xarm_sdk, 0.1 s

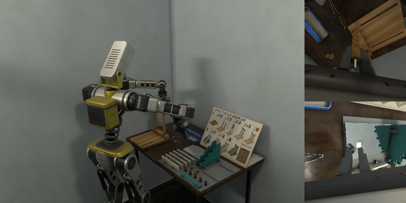R 434 -314 86, -3 -47 -88, -13 -87 47, 15. L 491 -88 250, -1 0 -100, -40 92 0, 17. Base. Camera -1162 -1115 1018, 78 53 -33, 55 -84 -6
right.set_servo_cartesian([434.4, -313.9, 85.9, 151.9, -2.1, -7.3])
right.set_gripper_position(117)
left.set_servo_cartesian([490.7, -88.1, 249.9, -179.9, -0.4, -156.4])
left.set_gripper_position(134)
base.move(0.0, 0.0, 0.0)

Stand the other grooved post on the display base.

right.set_servo_cartesian([446.9, -314.7, 70.3, 146.0, -0.5, -14.2])
left.set_servo_cartesian([491.4, -87.7, 249.9, -179.9, 0.1, -132.4])
left.set_gripper_position(3)
base.move(-0.1, 0.0, 0.0)
